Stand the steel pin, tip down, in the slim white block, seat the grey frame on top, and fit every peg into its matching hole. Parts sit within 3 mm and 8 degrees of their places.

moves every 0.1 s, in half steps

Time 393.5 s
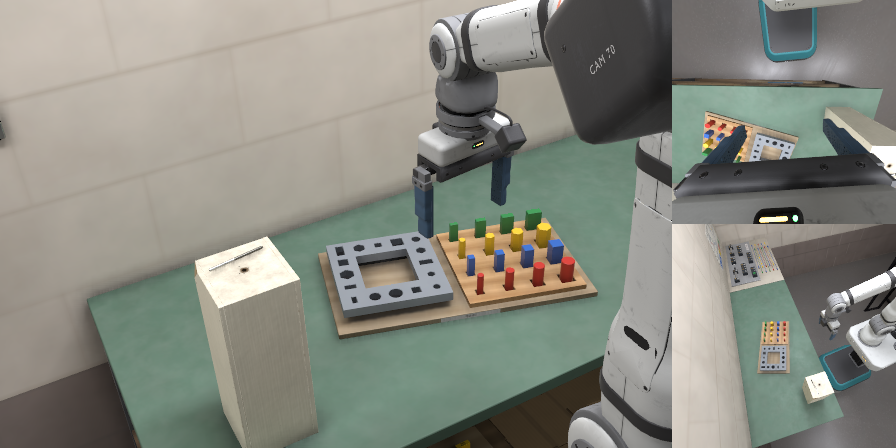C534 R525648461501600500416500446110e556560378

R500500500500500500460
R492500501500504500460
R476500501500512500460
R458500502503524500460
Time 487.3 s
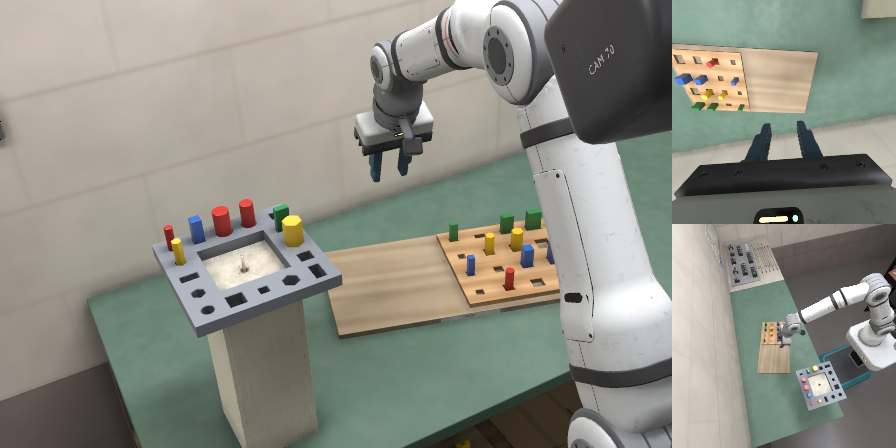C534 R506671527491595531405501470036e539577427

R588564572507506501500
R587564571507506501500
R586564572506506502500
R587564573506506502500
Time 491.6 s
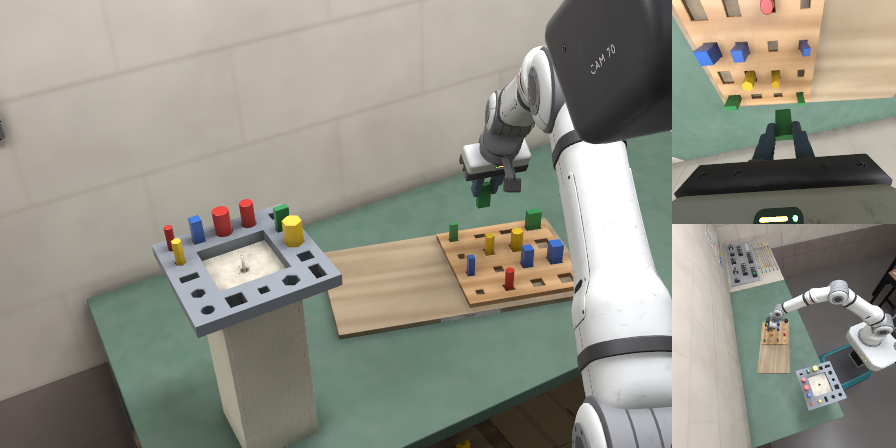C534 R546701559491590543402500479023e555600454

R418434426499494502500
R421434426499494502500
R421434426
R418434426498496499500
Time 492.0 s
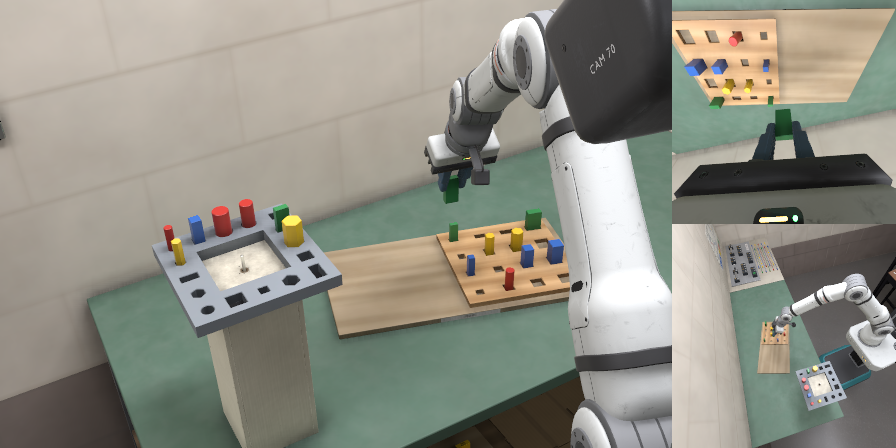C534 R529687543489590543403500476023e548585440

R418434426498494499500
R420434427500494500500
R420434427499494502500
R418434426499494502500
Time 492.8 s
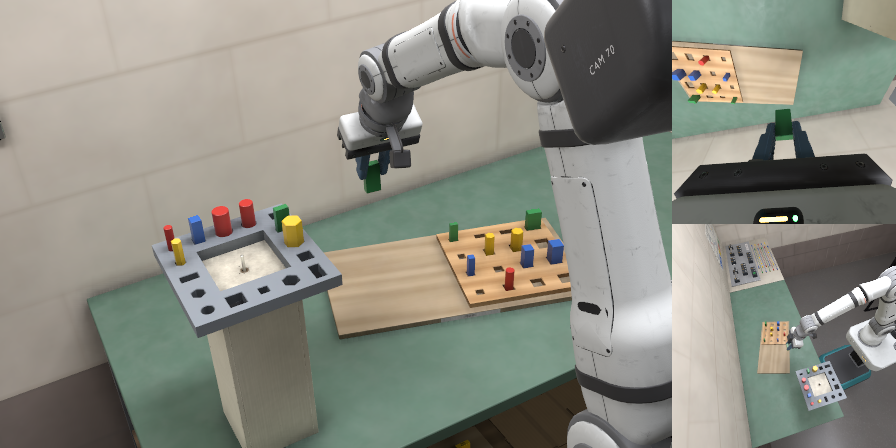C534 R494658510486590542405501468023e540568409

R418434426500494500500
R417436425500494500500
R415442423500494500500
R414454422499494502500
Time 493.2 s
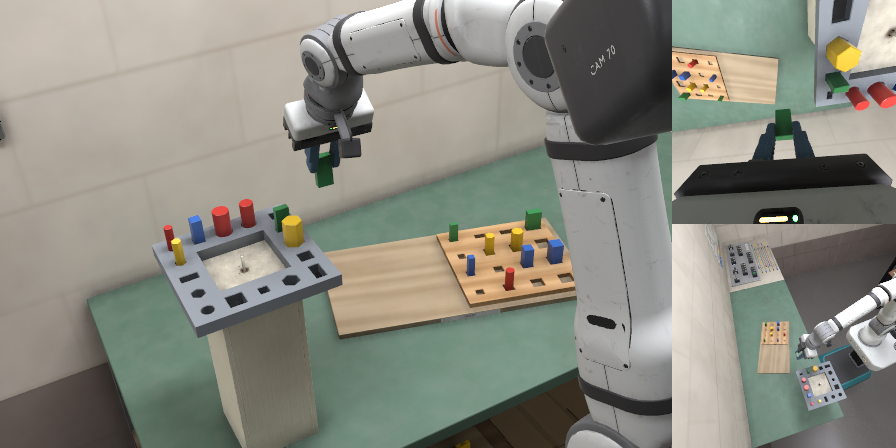C534 R477645493485590542407501464023e540564398

R409468418499494502500
R408482417500494500500
R406492416500494500500
R407498414499494502500
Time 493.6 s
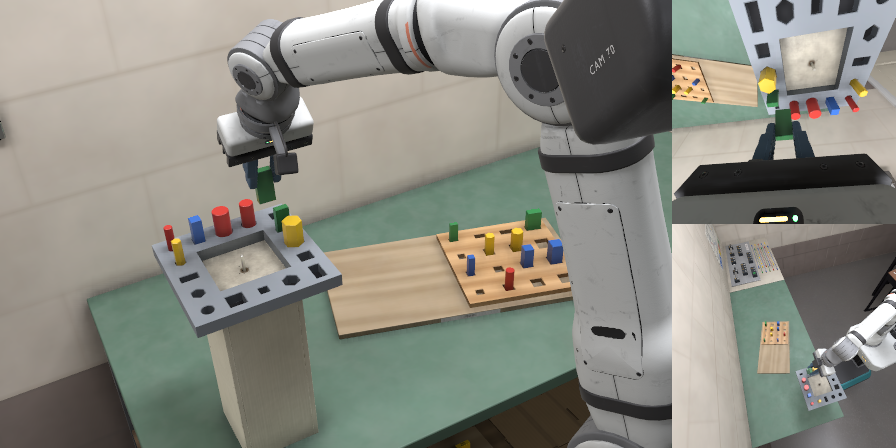C534 R457640475483590541408501460023e536564393

R407500414499494502500
R407500414500494500500
R420516427
R445540450499496502500
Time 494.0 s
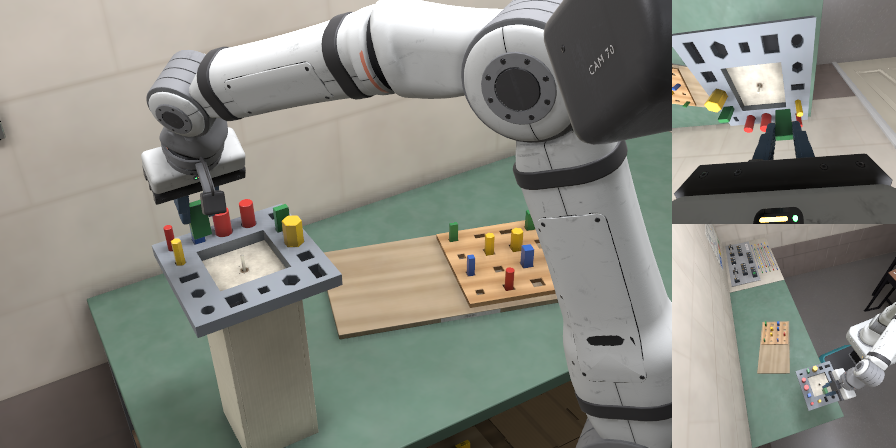C534 R438641457482590541410502457023e528565390

R470552473
R489546491
R498530499
R501512498
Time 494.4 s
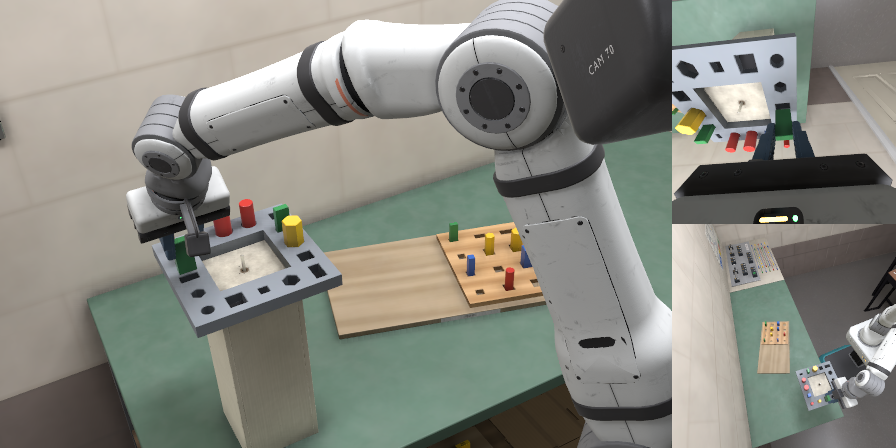C534 R434650453481590540410501456023e524567391

R501502498
hold
hold
R500508503
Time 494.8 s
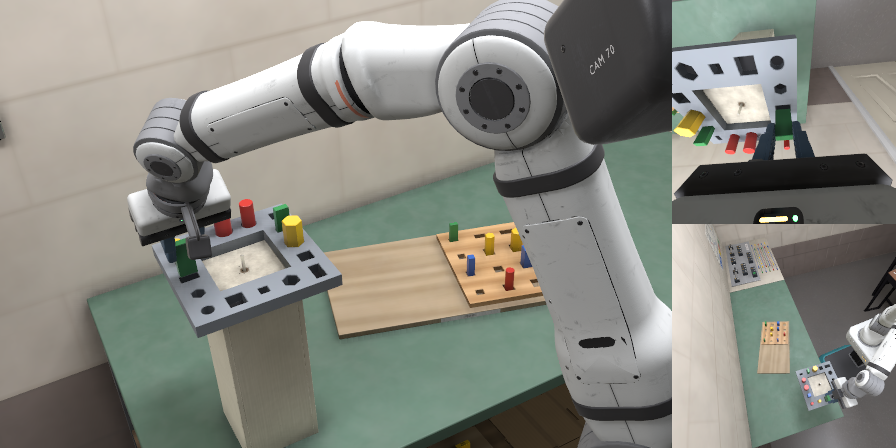C534 R434651453481590540410501456023e524567391

R502516501
R500520500
R500518500
R500518500
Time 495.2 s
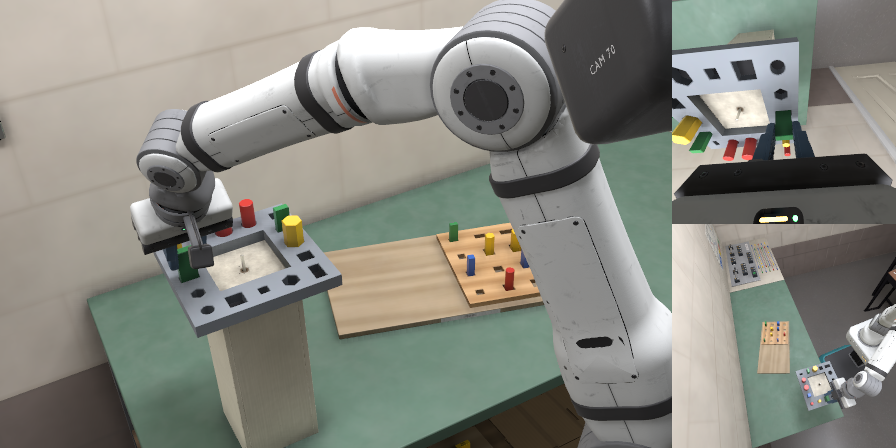C534 R434655453481590540410501456023e523567392

R500514500
R500508500502500501500
hold
hold
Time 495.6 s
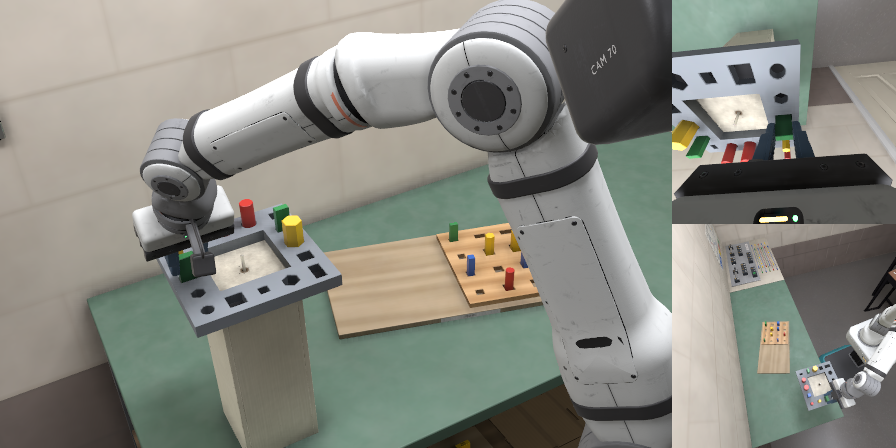C534 R434656453480589540410500456023e523568392

hold
R500502500500500500510
R500502500500500500508
hold
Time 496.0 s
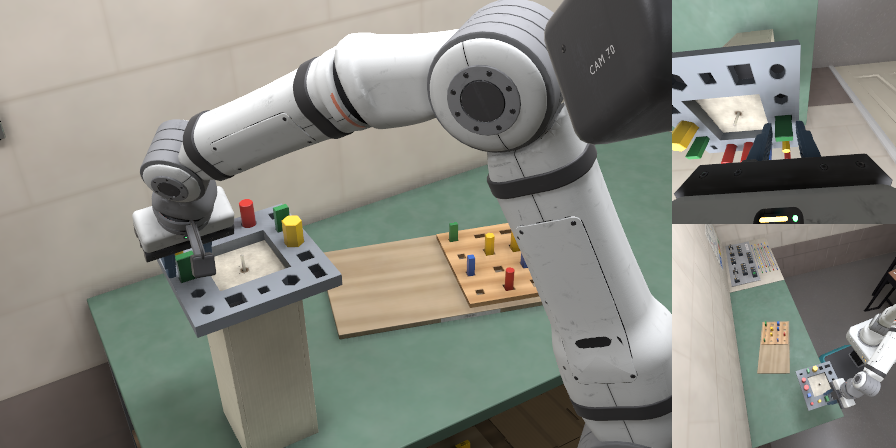C534 R434657453480589540410500456033e523568392

hold
R500490500
R500476500
R502462501
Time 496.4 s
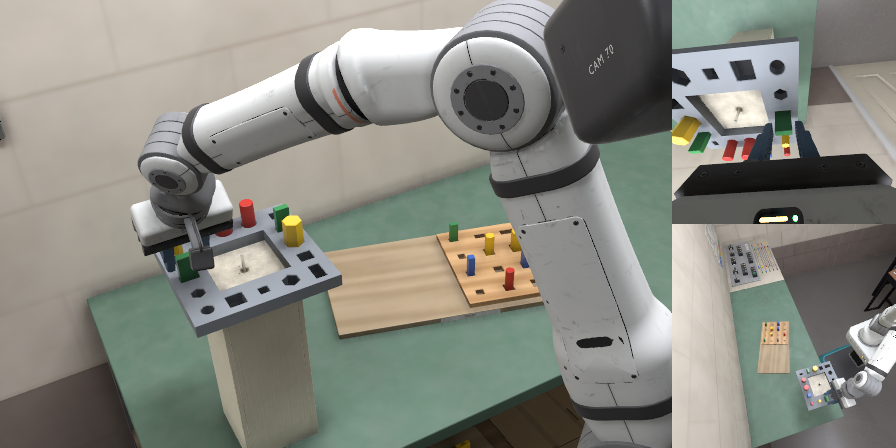C534 R434653453480589540410500456031e523567392

R503454500
R516456513498500499500
R538466533498502499500
R563478556496504499500
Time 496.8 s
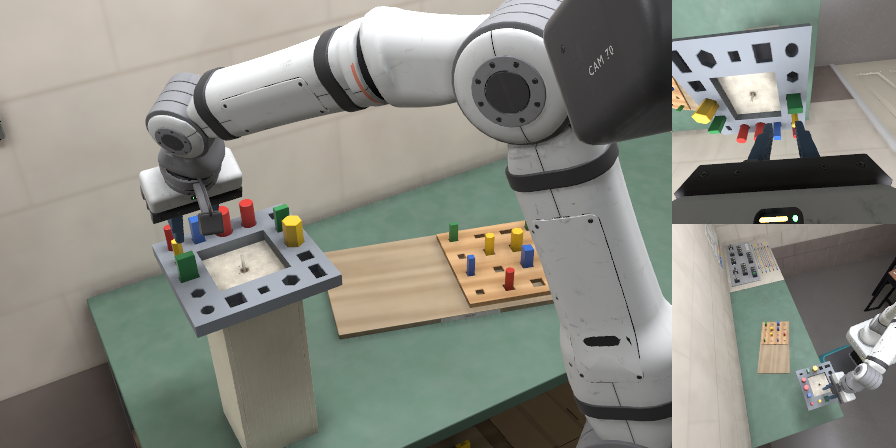C534 R440645458481590540410500456031e528566391

R583490572496506499500
R592498583496506499500
R595502583494506498500
R595502583494506498500
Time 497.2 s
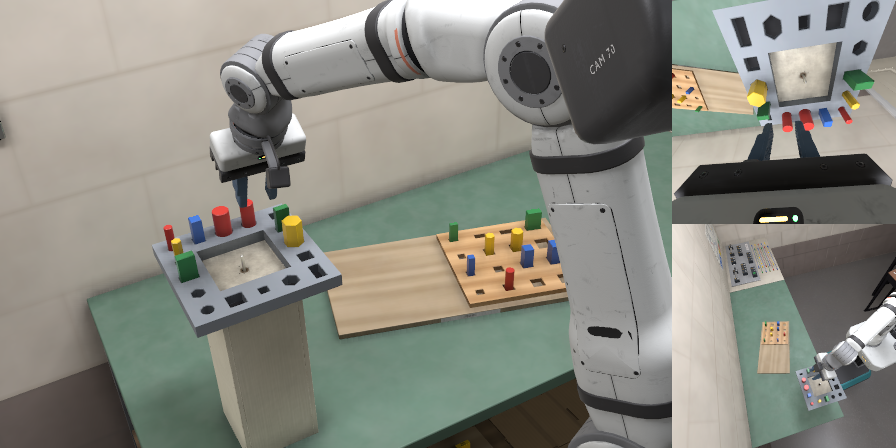C534 R460645476484592536408499460031e535565394

R595504583495506496500
R595512583495506496500
R592526583494506498500
R589540580496506499500
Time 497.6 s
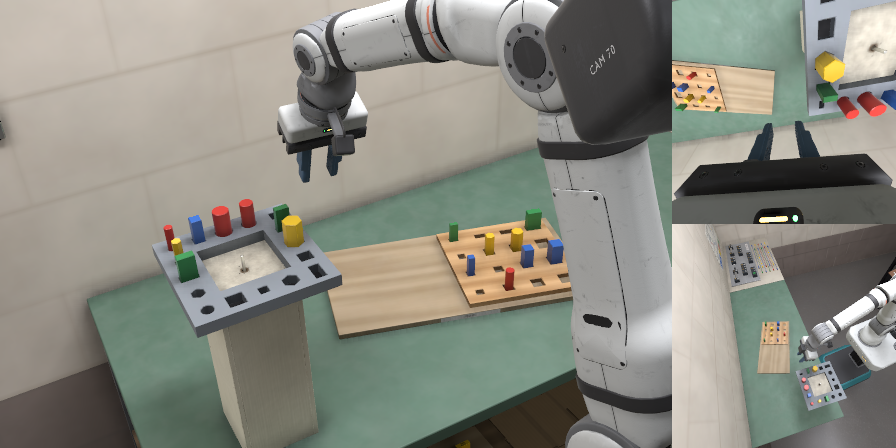C534 R480649495486594532407499464031e538565401

R586554575497506497500
R583562570495508496500
R580568570494508498500
R580570570494506498500
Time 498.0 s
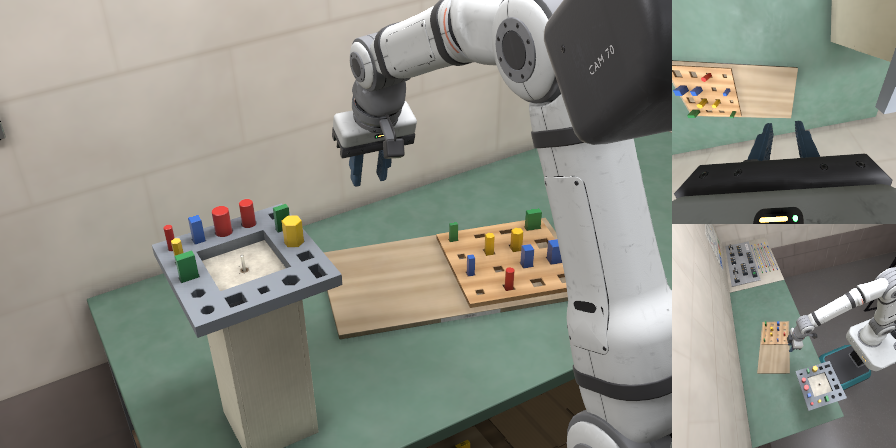C534 R497663510489595529405499469031e539570414

R580570570497506497500
R578568569497506497500
R578568569494506498500
R580570570494506498500
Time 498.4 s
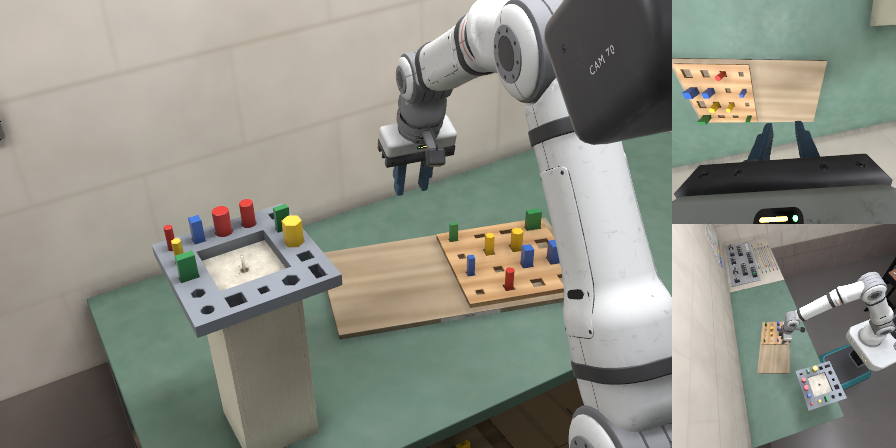C534 R514678526492596525404499473031e542578429

R580570570497506497500
R581570568497508497500
R579568567494508498500
R578568569494506498500
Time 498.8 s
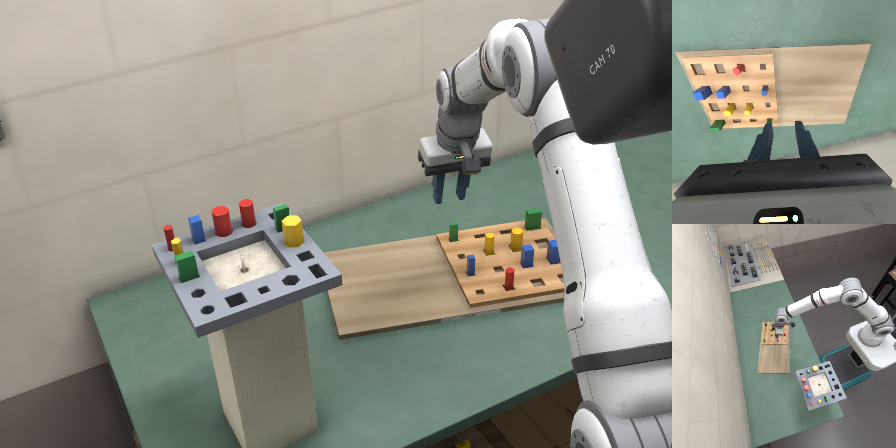C534 R532693541494598521402499478031e547590445

R578570569496506499500
R578572569497506497500
R576574565495506496500
R561576552497504497500
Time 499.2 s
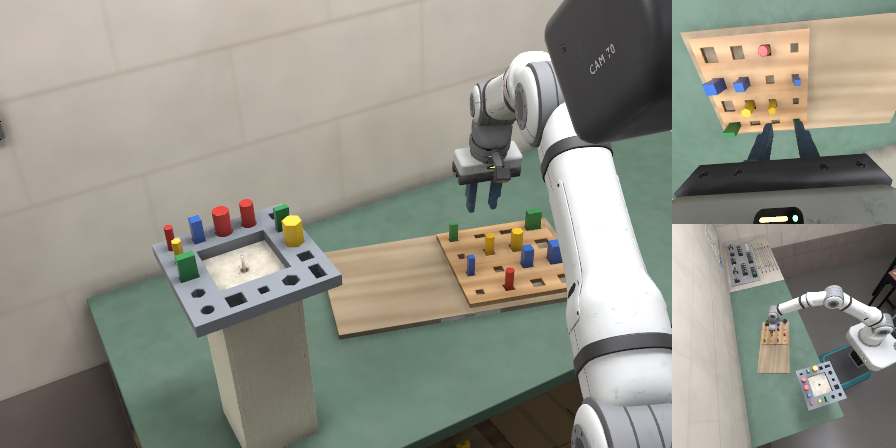C534 R548709556497598517402500482031e554609460

R538578533498504499500
R517570517
R503554505
R500532500
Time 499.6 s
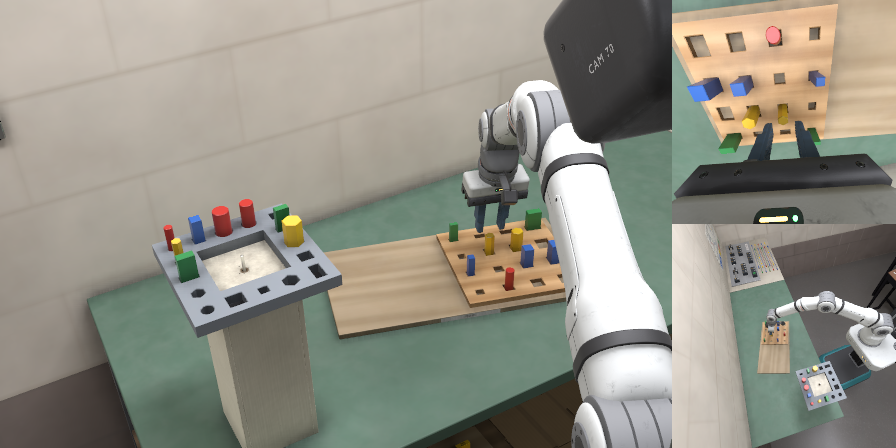C534 R551723559497599517401500484031e556621467

hold
hold
hold
R500514500
